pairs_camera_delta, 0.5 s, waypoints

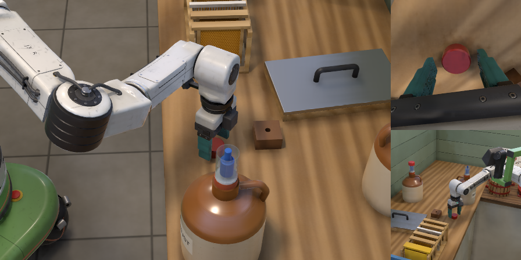R 42 29 1458, -2 68 73, 54 -61 58, 68. Camera 1115, 1 -68 -73

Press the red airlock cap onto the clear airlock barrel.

position x=-1 y=+7 z=+8 rotation rx=+0.0 ry=+0.1 rz=-0.1 grip=-15
